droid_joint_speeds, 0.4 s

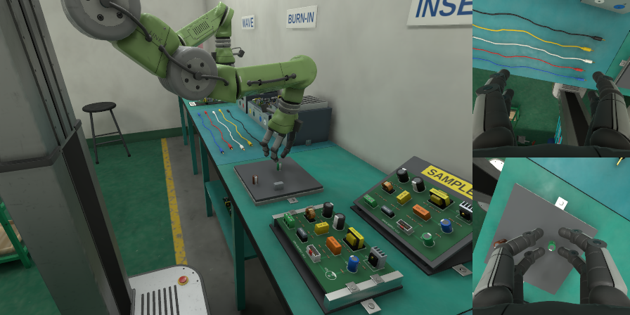R joints -16 7 30 54 155 115 128, 488 -23 874, -13 20 -97, 87 50 -1, 23, tips 19 -19 146, 18 19 147, -18 19 147, -18 -19 146. L joints 23 -20 63 70 117 151 -166, 430 349 1016, -1 0 -100, 18 -98 0, 126, tips 18 74 147, 18 -74 147, -18 -74 147, -18 74 147. Torso joints 848. Base. Camera 165 -694 1227, 25 86 -44, 96 -29 -3

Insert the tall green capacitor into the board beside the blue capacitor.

[0.00, 0.01, -0.01, -0.01, 0.01, -0.02, 0.01, 0.82, 0.000, 0.000, 0.000, 0.000, 0.000, 0.000, 0.000, 0.000, 0.000, 0.000, 0.000, 0.000, 0.00, 0.01, 0.00, 0.00, 0.00, 0.00, 0.00, 0.00, 0.000, 0.000, 0.000, 0.000, 0.000, 0.000, 0.000, 0.000, 0.000, 0.000, 0.000, 0.000, 0.000, 0.000, 0.000, 0.000]
